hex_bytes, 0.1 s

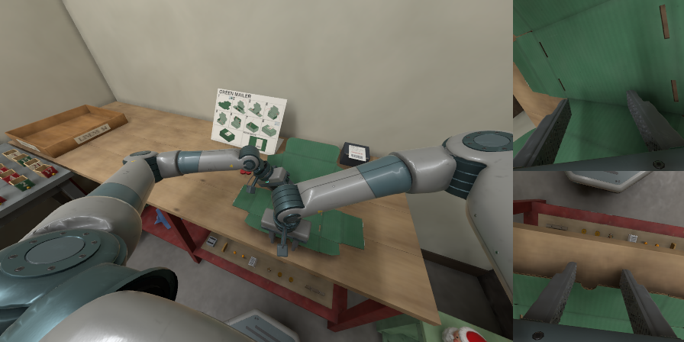R 91 574 258, 7 99 10, -93 3 37, 59. L 150 553 436, 67 74 -5, -64 61 46, 76. Base. Head 26 43. Camera 595, 0 68 73, 100 0 0

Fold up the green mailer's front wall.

7C77E07AA7E67797EE887800800800800800800641800800800800800
